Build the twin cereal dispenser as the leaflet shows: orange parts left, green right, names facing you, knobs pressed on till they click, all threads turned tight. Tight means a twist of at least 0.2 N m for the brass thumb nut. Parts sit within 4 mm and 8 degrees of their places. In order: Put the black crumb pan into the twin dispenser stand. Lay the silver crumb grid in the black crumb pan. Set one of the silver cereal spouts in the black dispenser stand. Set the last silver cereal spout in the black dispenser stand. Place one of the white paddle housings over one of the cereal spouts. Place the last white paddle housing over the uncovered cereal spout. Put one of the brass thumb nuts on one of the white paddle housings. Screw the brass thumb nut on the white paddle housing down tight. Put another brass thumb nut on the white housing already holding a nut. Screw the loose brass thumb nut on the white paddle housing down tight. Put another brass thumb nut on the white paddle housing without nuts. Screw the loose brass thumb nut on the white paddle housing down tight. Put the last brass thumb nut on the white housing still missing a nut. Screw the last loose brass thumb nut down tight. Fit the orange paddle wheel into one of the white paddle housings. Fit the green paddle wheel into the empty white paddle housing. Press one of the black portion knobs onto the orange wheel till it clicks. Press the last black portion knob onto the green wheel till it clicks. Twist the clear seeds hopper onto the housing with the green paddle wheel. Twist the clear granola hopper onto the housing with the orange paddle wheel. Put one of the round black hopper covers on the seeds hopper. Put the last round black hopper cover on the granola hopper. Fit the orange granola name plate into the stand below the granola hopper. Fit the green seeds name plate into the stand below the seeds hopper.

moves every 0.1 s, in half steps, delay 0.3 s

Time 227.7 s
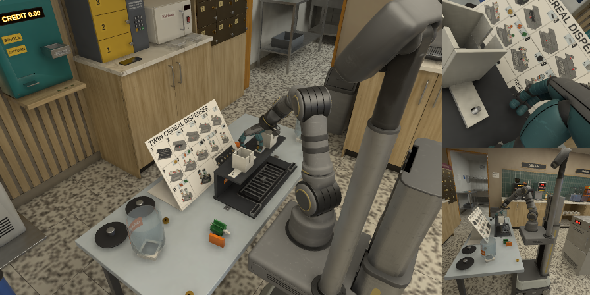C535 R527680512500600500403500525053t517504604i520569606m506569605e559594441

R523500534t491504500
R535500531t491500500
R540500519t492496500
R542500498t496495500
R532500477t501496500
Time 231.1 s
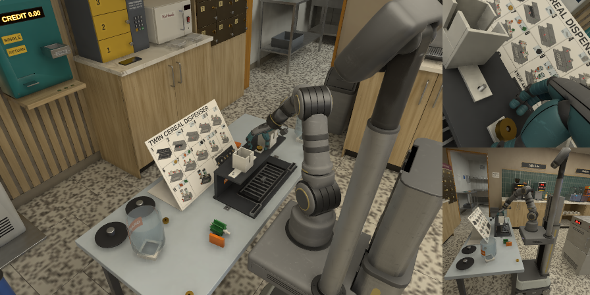C535 R536680513500600500403500525045t513511605i520569606m506568605e561594441

R500502502500420500500t500502500i500498500m500498500
R500502502500418500500t500503500i500498500m500498500
R500500500500442500500t500507499i500495500m500495500
R500500500t499500500i500499500m500499500
Rt500498500
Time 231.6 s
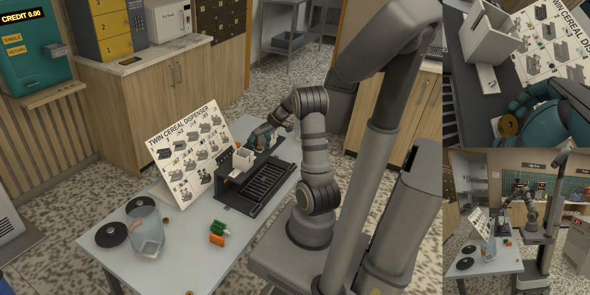C535 R537680513500600500401500488037t513515605i520565605m506564605e559599450

Rm500502500
Rt500498500
hold
hold
Rt500503500i500497500m500497500
Rt500509500i500492500m500492500
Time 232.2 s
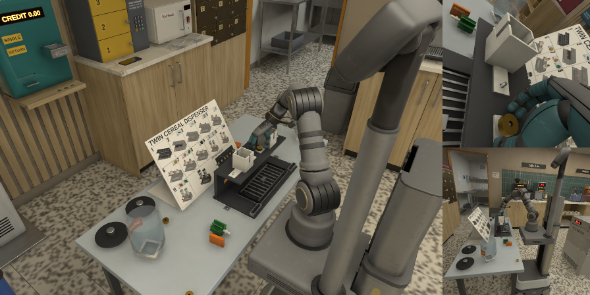C535 R537680513500600500405500470036t513515604i520563605m506564605e559600453

Rt500507500i500493500m500493500
Rt501511498i499495499m499496499
Rt500501500i500498500m500498500
Rt500498500i500495500m500496500
Ri500501500
Rt500504499i500498499m500499499
Rt502521494i499491497m499493497
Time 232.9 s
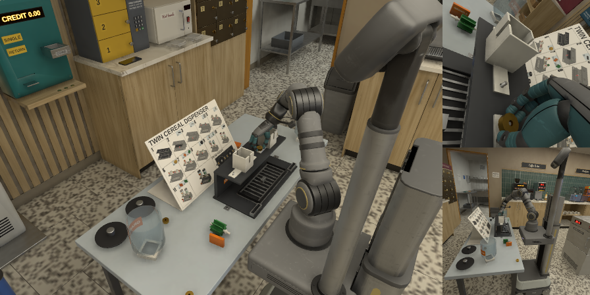C535 R537680513500600500405500470021t513522604i520556606m505556605e559600453

Rt503529488i498486495m499488494
R498498500500506500500t503527489
R498498500500542500500i498485495m500488494
R498498500500582500500m500488495
R498498500500612500500t504527488i498484495
R498498500500620500500t505529486i497484494m499487494
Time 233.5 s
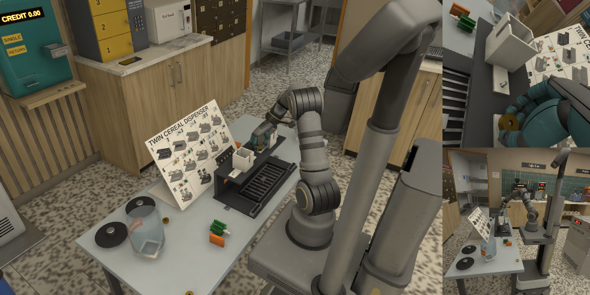C535 R537680513500600500404500472016t512525604i520554605m505553604e559600451

R498498500500622500500t506532484i496483493m499486493
R498498500500616500500t506534483m499485493
R498498500502580500500t506532484m499486493
R498498500502538500500t506531486i498484494m498487494
Rt506529487i499485494m498488494
